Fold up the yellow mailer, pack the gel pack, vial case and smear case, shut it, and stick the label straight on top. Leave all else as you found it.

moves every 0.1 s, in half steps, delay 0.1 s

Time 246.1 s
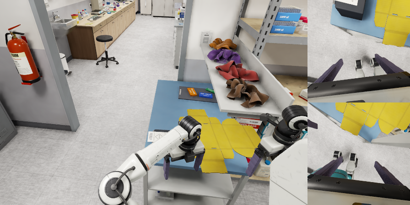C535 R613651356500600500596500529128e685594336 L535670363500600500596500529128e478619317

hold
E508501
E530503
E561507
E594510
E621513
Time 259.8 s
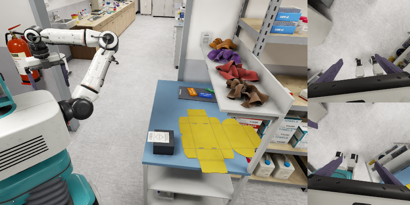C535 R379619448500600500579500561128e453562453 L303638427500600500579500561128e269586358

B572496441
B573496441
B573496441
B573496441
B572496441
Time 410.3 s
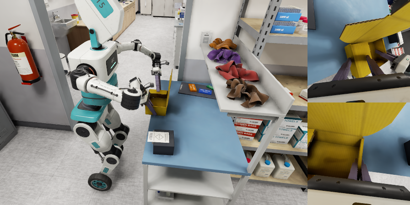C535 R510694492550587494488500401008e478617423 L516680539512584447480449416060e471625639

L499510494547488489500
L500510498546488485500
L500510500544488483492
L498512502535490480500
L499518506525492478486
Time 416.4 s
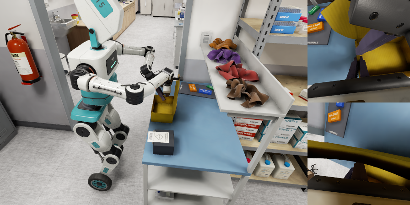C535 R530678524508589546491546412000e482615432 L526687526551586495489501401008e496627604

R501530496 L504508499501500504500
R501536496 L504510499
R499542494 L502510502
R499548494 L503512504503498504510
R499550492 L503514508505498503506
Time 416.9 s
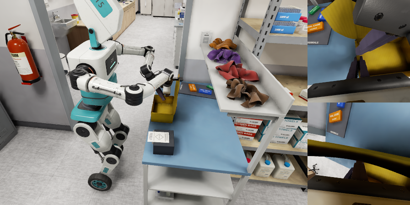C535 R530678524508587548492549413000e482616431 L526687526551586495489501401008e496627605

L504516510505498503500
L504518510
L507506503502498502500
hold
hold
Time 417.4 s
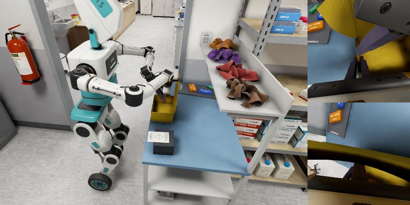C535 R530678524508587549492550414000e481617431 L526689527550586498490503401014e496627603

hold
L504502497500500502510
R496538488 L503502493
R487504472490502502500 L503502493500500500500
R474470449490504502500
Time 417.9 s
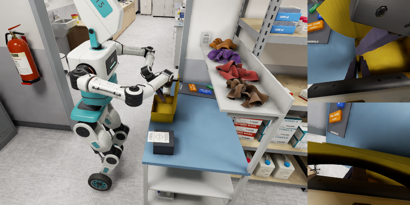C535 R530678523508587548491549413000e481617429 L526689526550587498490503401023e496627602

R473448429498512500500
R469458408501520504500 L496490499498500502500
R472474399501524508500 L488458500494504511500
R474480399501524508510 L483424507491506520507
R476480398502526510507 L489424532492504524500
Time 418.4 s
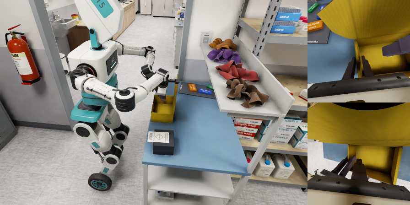C535 R523669501512588545475547415000e468611408 L525683526545589494489499401031e496623606

R480478398502530512513 L501446559495504521512
R491480402502534512500 L517476584500502514500
R498480407502534514512e445484458 L527498597505498509512
R503480413502534516500e457482470 L534508600507498509500
R505480418502534516505e462488476 L541510597507500507512
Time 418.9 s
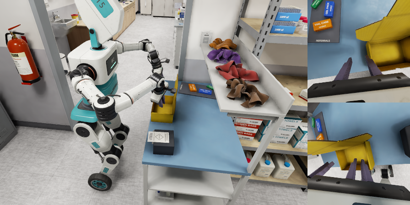C535 R519664476516589544449545427022e454609395 L527673543532594492487496401055e489618621

R510482434505532517500 L554512589505502507500
R512484449507532519504 L567518579505504505511
R516484463507530519500 L581522564505508503500
R518482475509530519500 L587524553503510504511
R518484485511528521500 L590524547502510502500
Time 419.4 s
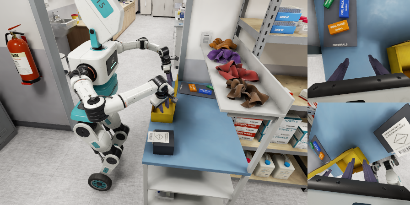C535 R522658459514589544420537452031e448607392 L546677567525597495483500401088e483618629

R519484489511528521504 L592526542502510500511
R521484493511528521500 L594526542502512500500
R522484497514528522500 L587524539500510500500
R522484499514526522500 L552514524500506500500
R522484497513526520503 L517506505
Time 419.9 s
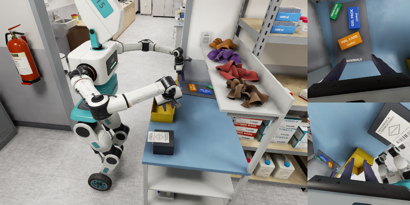C535 R528653456509585552405522479035e453606395 L569684579522597493474499404100e489620620

R522484499513528520500
R522484499514528522500 L500500498
R522484499513528520500
R522486499511526519500
R512490498508514511500
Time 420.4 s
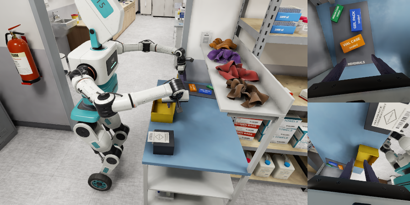C535 R533649456507580560400505505038e457606397 L570684579523597493473500404100e489620620

R504498499503504504503
hold
R500500500
hold
hold
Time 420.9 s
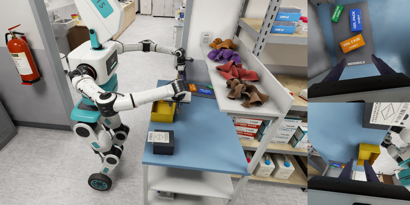C535 R535648456506578562401499511041e458606399 L570684579523597493473500404100e489620620

hold
hold
hold
R498498500
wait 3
L511526531498486486500
L519550556496472476500
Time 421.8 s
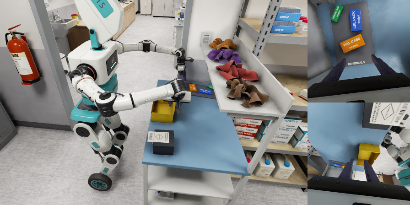C535 R535648456507578562401500511041e458606398 L570684579523597493473500404100e489620620

L513554546495480483500
L505542517499492492500
L500524502
hold
L491512493500498502500
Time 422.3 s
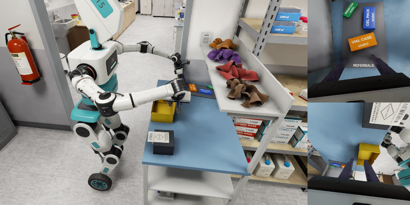C535 R535647456507578562401500511041e458606398 L573694588536593495487500401100e483625627

L481512485500494502500
L467512473500488502500
L458512466501486504500
L454512463501486504500
L453512461501486504500
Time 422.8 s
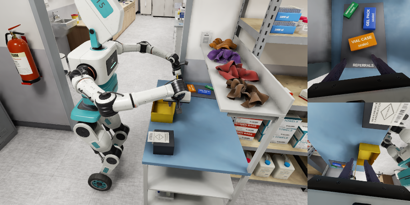C535 R535648456507578562401500511041e458606398 L568694583537593498495500400100e483625628

L453512461501486504500
L455512458501486504500
L455512458501486504500
L455512460501486504500
L455512460499486504500
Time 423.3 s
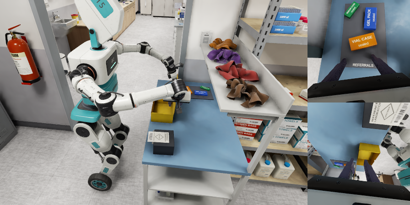C535 R535648456507578562401500511041e458606398 L557694572537593504511500401100e483626627

L457512460499486504500
L466512467499488504500
L474512478499492504500
L484512488
hold
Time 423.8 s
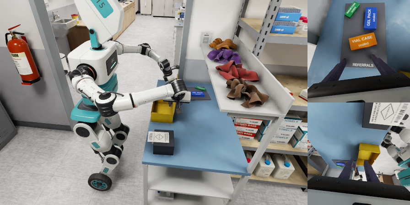C535 R535648456507578562401500511041e458606398 L549694564536593509523500403100e486627623

hold
L500470502
L513432508
L554430508
L585462501500500500495
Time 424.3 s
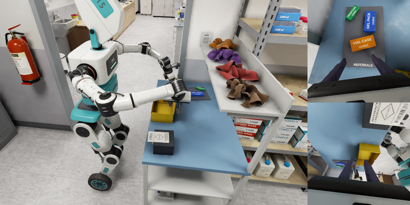C535 R535648456507578562401500511041e458606398 L552684565535593508523500403100e488623622

L602480490502504498500
L607484483501510494485
L605486475500516490500
L604488468502520488489
L606490463502524486500
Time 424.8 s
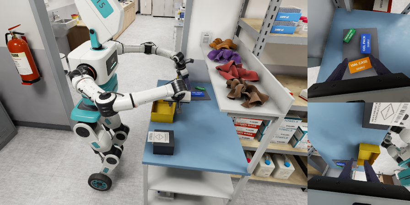C535 R535648456507579562401500511041e458606398 L577680562538592506516499401085e495621608

L598492465502522486500
L559494479502514490500
L521498493
L504500499
hold
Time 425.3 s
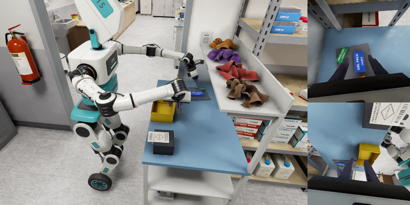C535 R535648456507579562401500511041e458606398 L596678555546589501502500400074e500619593

hold
L500500500
L500510500
L500530500
L502544500
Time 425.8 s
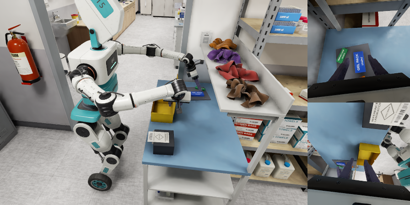C535 R535648456507578562401500511041e458606398 L596679555546589501502500400074e500620593

L502544502
L500544502500502500500
L500544500
L500536500
hold
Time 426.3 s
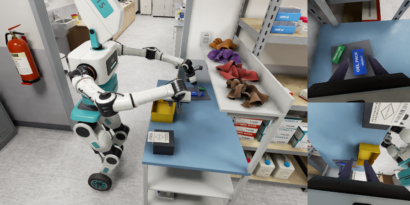C535 R535648456507579562401500511041e458606398 L596691555546589501501500400074e500625592

L500504500
L500500500
L500500500500500500497
hold
hold
hold
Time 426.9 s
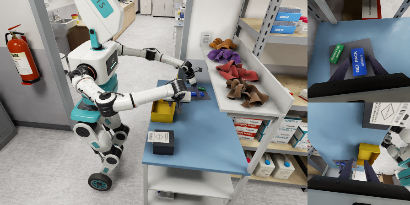C535 R535648456507578562401500511041e458606398 L596693555546589501501500400072e499626592

L500500500500500500497
hold
L500500500500500500497
hold
L500500500500500500497
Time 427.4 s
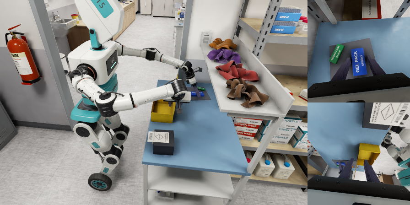C535 R535648456507578562401500511041e458606398 L596693555546589501501500400065e499626592

hold
L500500500500500500497
hold
L500500500500500500497
hold
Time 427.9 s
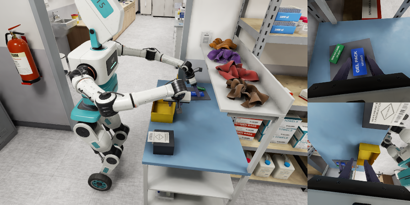C535 R535648456507578562401500511041e458606398 L596693555546589501501500400056e499626592

L500500500500500500497
hold
L500500500500500500497
hold
L500500500500500500497
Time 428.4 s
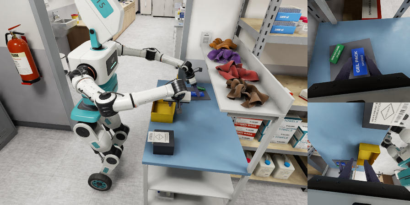C535 R535648456507578562401500511041e458606398 L596693555547589501501500400051e499626592

hold
L500494500
L500480500
L500456500
L500434500
L500440500
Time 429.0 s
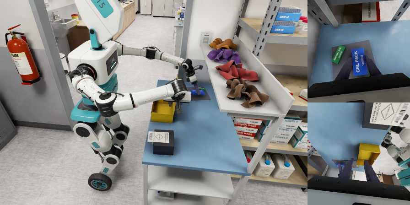C535 R535648456507578562401500511041e458606398 L596684555547588501501500400051e500622593

L500470500
hold
hold
hold
L463494508
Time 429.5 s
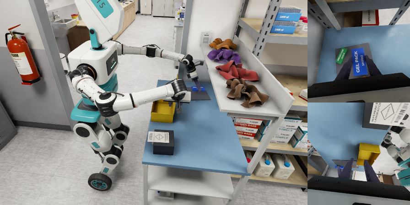C535 R535648456507578562401500511041e458606398 L596680555546589501501500400051e500620593

L424490518500502500500
L403488527
L397488526500502500500
L395490525500504502500
L393490527
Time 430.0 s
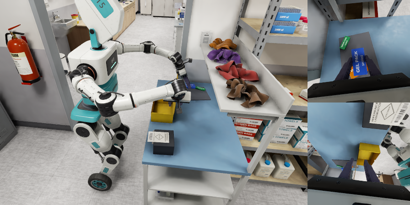C535 R535648456507578562401499511041e458606398 L571677561547588500499501400051e490620618

L393490527498502502500
L393488525498502502500
L394488521500504502500
L393488515
L401490487500502502500
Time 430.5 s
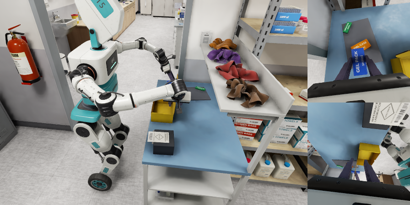C535 R535648456506578562401499511041e458606398 L545674567547588498496500400051e479619633

L414490453500504502500
L439494422500504502500
L465496402
L479498392500502502500
L485498391500504502500
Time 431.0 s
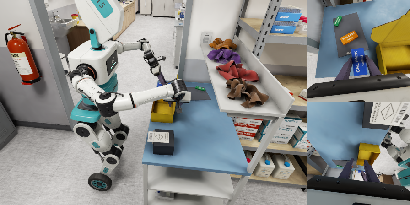C535 R535648456507579562401500511041e458606398 L527672546547588497493500400051e488620622

L487498391
L487498391498504500500
L487498393
L485498393
L485498393500504500500
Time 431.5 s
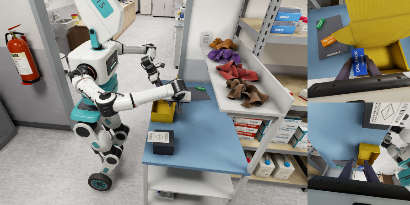C535 R535648456507579562401500511041e458606398 L524672519546589496491500400051e499621599

L488502395
L494526422
L499556458498502498500
L503574483e493544493
L505578495
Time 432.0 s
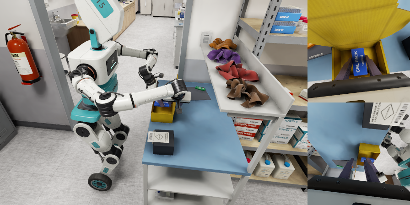C535 R535648456507579562401500511041e458606398 L522680499546589496489501401051e501623576

L504568499
L502552500500500500511
L500530500
L500512500
hold
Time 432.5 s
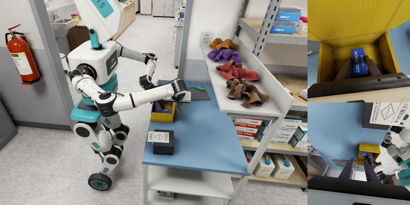C535 R535648456507578562401500511041e458606398 L523694498546588496489501401053e500631576

hold
hold
L494452501
L490408504500500500503
L493398517
L497414535500496502511e506464527
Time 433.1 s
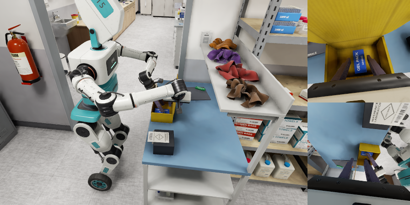C535 R535648456507578562401500511041e458606398 L522684499547588495489500401065e501626576

L510450565499494504500e499486559
L520486592499492506510
L527500607501490506500
L527502607501490504510
L525502605501490504500
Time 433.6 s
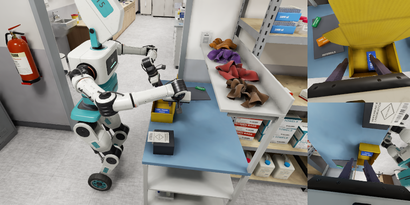C535 R535648456507578562401500511041e458606398 L526672521543590497496499400095e498621600

L525502605501490506510
L525502605501490506500
L527502605499490506510
L530502605499490506500
L538502599501488506507
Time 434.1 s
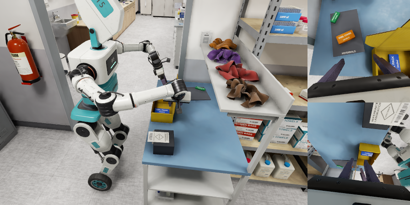C535 R535648456507578562401500511041e458606398 L533672550538592500505498400116e486620624

L555508582501484508500
L576512559500480510500
L591516524500478512500
L598518493500478512500
L600518476500480510500
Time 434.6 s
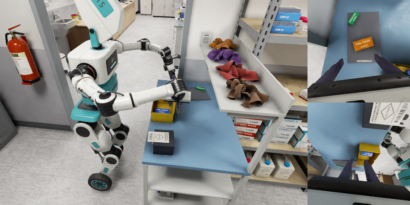C535 R535648456507579562401500511041e458605398 L552676566528596505522499402123e490619620

L593516473499482508500
L558510481501488504500
hold
hold
hold
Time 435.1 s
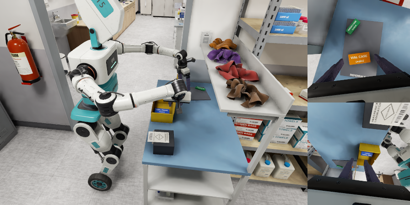C535 R535648456507579562401500511041e458605398 L568678562522597508533500406123e496619606

L502520498
L502540498500500500504
L500548498
L500546500500500498505
L502544500
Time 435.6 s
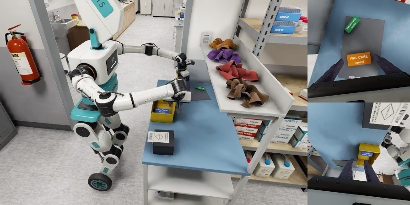C535 R535648456507578562401500511041e458605398 L568687562522597508533500405123e496623606

L500542500500500500500
L500526500
hold
hold
L500500500500500500497
L500500500
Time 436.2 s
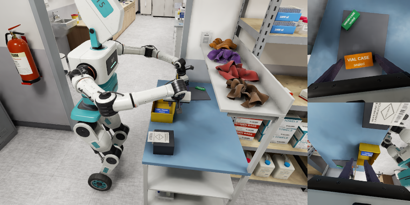C535 R535648456507578562401500511041e458605398 L568694562523597508533500405128e496626605

hold
L500500500500500500497
hold
L500500500500500500497
hold
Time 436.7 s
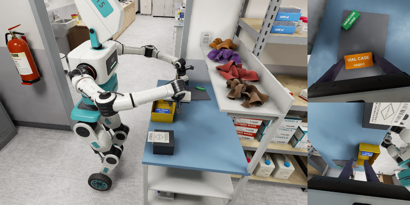C535 R535648456507578562401500511041e458605398 L568694562523597508533500406119e496626605

L500500500500500500497
hold
L500500500500500500497
hold
L500500500500500500497
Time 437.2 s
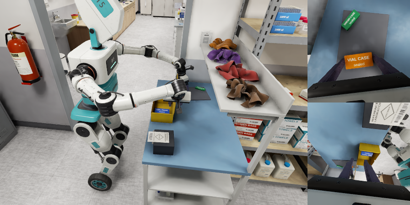C535 R535648456507578562401500511041e458605398 L568694562523597508533500406113e496626605

hold
L500500500500500500497
hold
L500500500500500500497
hold
hold
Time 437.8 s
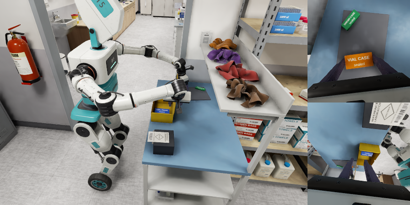C535 R535648456507578562401500511041e458605398 L568694562523597508533500406106e496626605

L500496500
L500484500
L500468500
L500448500
L500436500
L500454500
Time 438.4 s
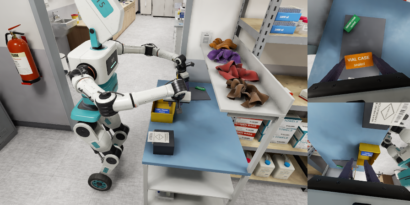C535 R535648456507578562401500511041e458605398 L568685562523597508533500405106e496623606

L500484500
hold
hold
L456490503500508500500
L412480508500514500500
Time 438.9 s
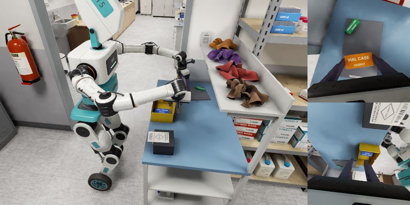C535 R535648456506578562401499511041e458605398 L565680562523597508530500405106e495620609

L394476510500516500500
L394478506500518502500
L398478494500518502500
L401480477500518502500
L417484448500518502500
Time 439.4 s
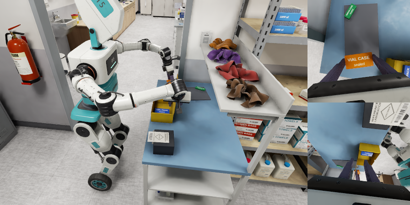C535 R535648456507578562401500511041e458606398 L537674561524597504514500401106e486619625

L437488423498516502500
L459492403498514502500
L476496397500512502500
L483498393500510502500
L485500393500510500500
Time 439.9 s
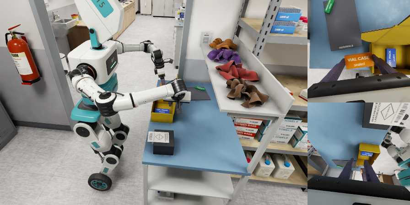C535 R535648456507579562401500511041e458605398 L526672539524597501502500400106e493619613

L487500393500510500500
L488498395498510500500
L486498395498510500500
L486502399498510498500
L491522416498508498500
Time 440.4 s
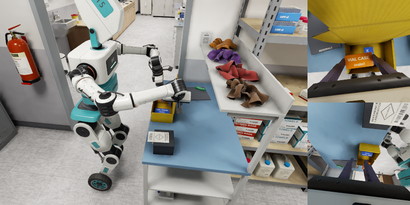C535 R535648456507579562401500511041e458605398 L522672509523597499493501400106e501618587

L497546442498506500500e498528448
L501564469500504500500
L507572491
L506560499
L502544502498500500511
